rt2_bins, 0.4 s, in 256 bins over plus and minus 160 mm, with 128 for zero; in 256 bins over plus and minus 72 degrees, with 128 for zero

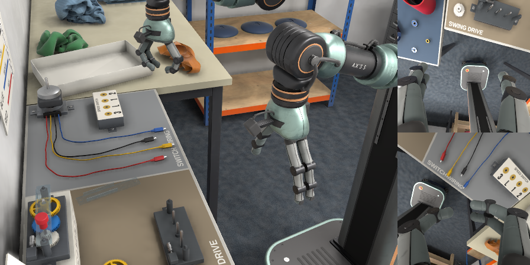R 522 -321 196, 0 0 -100, 50 -87 0, 27, tips 0 -26 129, 12 18 131, -12 18 131. L 506 189 217, 0 0 -100, 0 -100 0, 126, tips 0 75 145, 12 -74 147, -12 -74 147. Base. Camera 932 680 724, -39 -73 -56, -89 46 1

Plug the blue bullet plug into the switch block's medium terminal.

0 137 119 116 128 129 77 212 128 130 127 128 127 127 128 127 127 128 128 128 128 128 128 0 128 128 128 128 128 128 128 128 128 128 128 128
